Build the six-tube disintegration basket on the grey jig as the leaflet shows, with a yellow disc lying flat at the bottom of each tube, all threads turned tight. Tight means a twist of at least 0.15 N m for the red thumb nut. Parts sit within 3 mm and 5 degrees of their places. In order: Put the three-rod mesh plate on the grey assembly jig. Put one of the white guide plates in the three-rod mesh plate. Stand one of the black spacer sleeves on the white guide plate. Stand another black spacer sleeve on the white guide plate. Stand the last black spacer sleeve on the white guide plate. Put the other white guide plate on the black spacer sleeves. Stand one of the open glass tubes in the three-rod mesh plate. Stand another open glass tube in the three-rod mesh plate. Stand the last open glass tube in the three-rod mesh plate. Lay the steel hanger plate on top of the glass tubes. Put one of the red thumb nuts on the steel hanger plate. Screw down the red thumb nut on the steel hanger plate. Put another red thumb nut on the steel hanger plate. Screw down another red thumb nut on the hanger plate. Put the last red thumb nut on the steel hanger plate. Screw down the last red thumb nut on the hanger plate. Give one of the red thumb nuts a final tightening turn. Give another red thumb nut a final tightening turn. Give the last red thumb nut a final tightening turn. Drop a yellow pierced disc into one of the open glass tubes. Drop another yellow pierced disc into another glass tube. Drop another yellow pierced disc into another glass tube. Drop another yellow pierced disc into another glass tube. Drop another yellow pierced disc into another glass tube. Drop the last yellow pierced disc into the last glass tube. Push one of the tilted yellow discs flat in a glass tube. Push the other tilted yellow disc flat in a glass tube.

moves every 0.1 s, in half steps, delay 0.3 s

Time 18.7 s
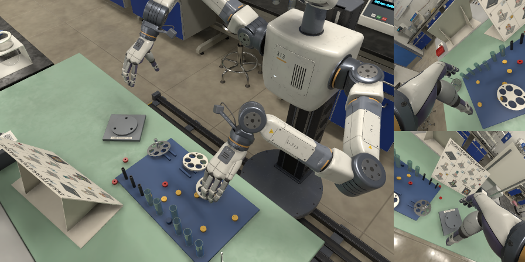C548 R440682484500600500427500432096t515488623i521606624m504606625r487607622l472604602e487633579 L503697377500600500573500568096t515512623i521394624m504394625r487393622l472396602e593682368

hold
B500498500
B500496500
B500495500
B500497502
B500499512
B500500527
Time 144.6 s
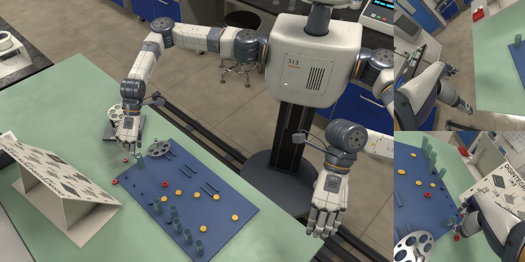C548 R431727432498600495479495402021t515521624i515572625m506543574r490540566l479539559e457671538 L564697350500600500537500593096t515512623i521394624m504394625r487393622l472396602e649682380

hold
R500502500
hold
hold
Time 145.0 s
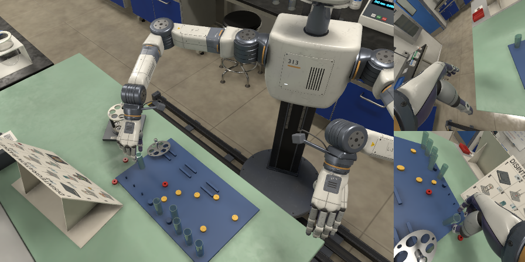C548 R431731432499600495478495403021t515521624i515572625m506543574r490540566l479539559e456672537 L564697350500600500537500593096t515512623i521394624m504394625r487393622l472396602e649682380

Rt500511500i500489500
hold
Rt500505500i500495500
Rt500504499i500497499r500501499
Rt501508497i501492497m500500497r500500497l501501498
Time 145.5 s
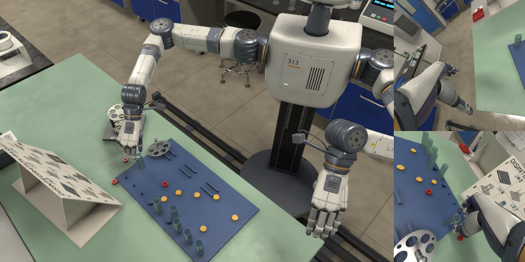C548 R431732432499600495478495403018t515524624i515570625m506543574r490540566l479539559e456672537 L564697350500600500537500593096t515512623i521394624m504394625r487393622l472396602e649682380

Rt501512497i502489497
Rt501511497i502489497m500500497r500500497l501500497
Rt501511497m500500497r500500497l500500498
Rt501511497i501489497m500500497r500500497l500500498
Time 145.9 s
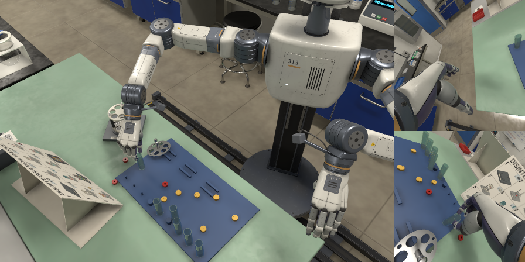C548 R431732432499600495478495403009t515529624i515564625m506543573r490540565l479539559e456672537 L564697350500600500537500593096t515512623i521394624m504394625r487393622l472396602e649682380

Rm500500497r500500497l500500498
Rm500500497r500500497l500501498
R500496500
R500478500m500500497r500501497l500501498
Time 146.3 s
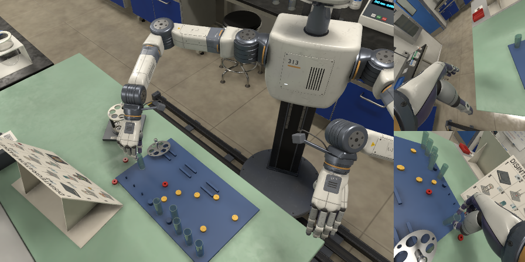C548 R431732432499600495478495403009t515530624i516564625m506544569r490540561l479540555e456672537 L564697350500600500537500593096t515512623i521394624m504394625r487393622l472396602e649682380

R498458504
R491442516
R479436537m500501498r500501499l500501499
R462432561
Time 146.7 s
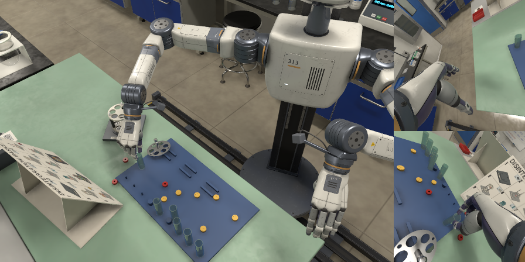C548 R431730432499600495478495403009t515530624i515564625m507544566r490540558l479541553e456672537 L564697350500600500537500593096t515512623i521394624m504394625r487393622l472396602e649682380

R449432582
R443436594r499502499
R440440600500498500500e524504545
R438444602e524508541
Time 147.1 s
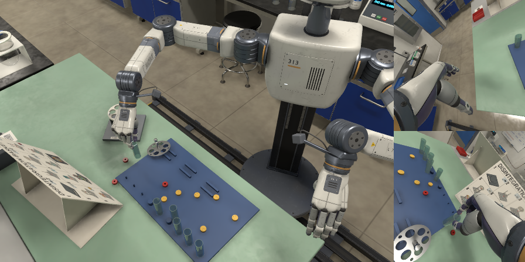C548 R426717441499600495478495403009t515530624i515564625m507545563r490541557l478542551e460671545 L564697350500600500537500593096t515512623i521394624m504394625r487393622l472396602e649682380

R438450602e519508531
R440458602e515504523
R442466598e513506518
R451486580
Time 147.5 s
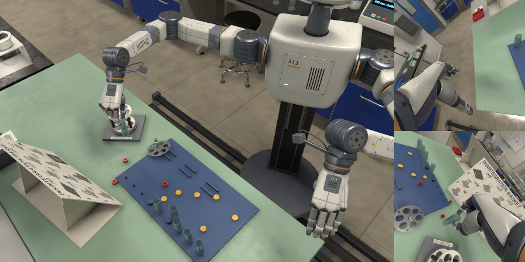C548 R416706458499600495479495402009t515530624i515564625m507545563r490543556l478542551e463671551 L564697350500600500537500593096t515512623i521394624m504394625r487393622l472396602e649682380

R464504559
R481524531500500500500
R492534512
R498526502
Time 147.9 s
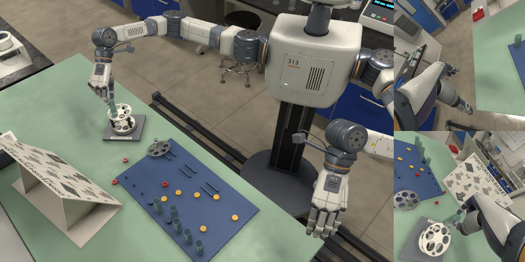C548 R404700476499600494479494402009t515530624i515564625m507545563r490543556l478542551e466672555 L564697350500600500537500593096t515512623i521394624m504394625r487393622l472396602e649682380

hold
hold
hold
R500502498
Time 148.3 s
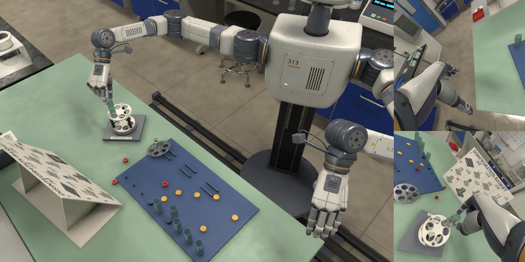C548 R402705480499600494479494402009t515530624i515564625m507545563r490543556l478542551e467673557 L564697350500600500537500593096t515512623i521394624m504394625r487393622l472396602e649682380

hold
R500504498502500498500
R500506498
R500506498
R500508500
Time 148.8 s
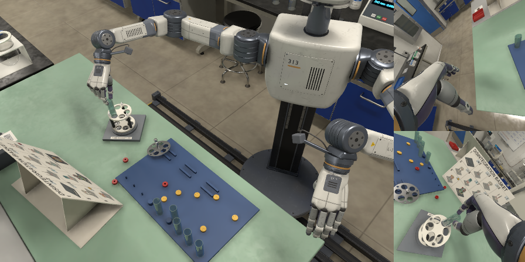C548 R402705480499600494479494402009t515530624i515564625m507545563r490543556l478542551e467673557 L564697350500600500537500593096t515512623i521394624m504394625r487393622l472396602e649682380

R500508500
R500508502
R500508500
R500508500
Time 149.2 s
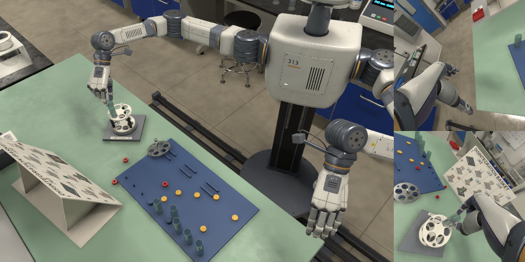C548 R402707480500600495479495402009t515530624i515564625m507545563r490543556l478542551e467672556 L564697350500600500537500593096t515512623i521394624m504394625r487393622l472396602e649682380

R500508500
R500508500
hold
R500502500
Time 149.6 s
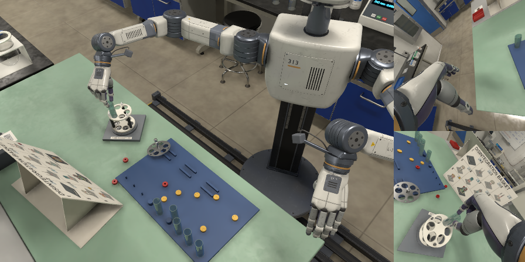C548 R402708480500600495479495402009t515530624i515564625m507545563r490543556l478542551e467672556 L564697350500600500537500593096t515512623i521394624m504394625r487393622l472396602e649682380

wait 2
R500520500
R500540500
R500556502
R500558500
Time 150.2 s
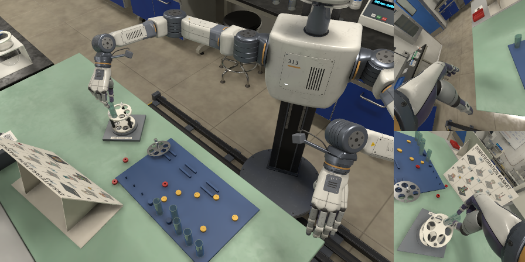C548 R402709480500600495479495402009t515530624i515564625m507545563r490543556l478542551e467672557 L564697350500600500537500593096t515512623i521394624m504394625r487393622l472396602e649682380

R500554500
R500542500
R500524500
hold
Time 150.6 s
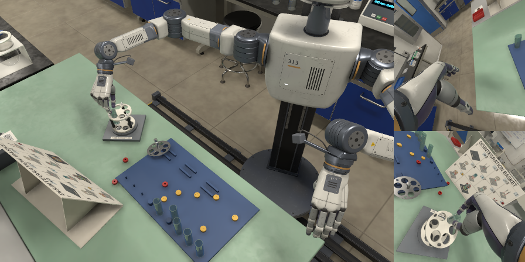C548 R402718480500600495479496402009t515530624i515564625m507545563r490543556l478542551e467673557 L564697350500600500537500593096t515512623i521394624m504394625r487393622l472396602e649682380

hold
hold
Rt500508498i501491498
Rt500503499i500497499
